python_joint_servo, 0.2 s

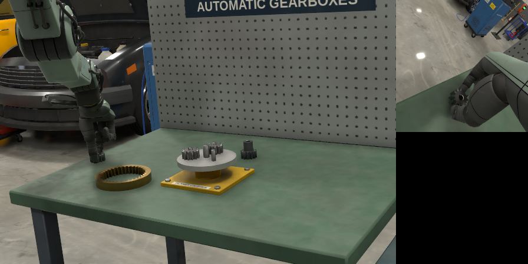R joints -37 37 37 -6 -38 10, 645 438 21, -1 0 -100, 86 51 -1, 18, tips 20 31 148, 20 82 150, 8 53 86, -13 48 76. Torso joints 788. Base. Camera -439 -682 456, 79 57 -25, 56 -82 -8
arm.servo_j([-0.651, 0.644, 0.650, -0.107, -0.662, 0.174])
arm.gripper.move(0.018)
arm.move_thumb(0.020, 0.031, 0.148)
arm.move_index(0.020, 0.082, 0.150)
arm.move_middle(0.008, 0.053, 0.086)
arm.move_ring(-0.013, 0.048, 0.076)
torso.move(0.788)
base.move(0.000, 0.000, 0.000)

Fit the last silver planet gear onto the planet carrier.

arm.servo_j([-0.643, 0.584, 0.807, -0.113, -0.759, 0.188])
arm.gripper.move(0.003)
arm.move_thumb(0.021, 0.047, 0.144)
arm.move_index(0.022, 0.065, 0.146)
arm.move_middle(0.008, 0.053, 0.082)
arm.move_ring(-0.013, 0.048, 0.073)
base.move(0.000, 0.000, 0.001)
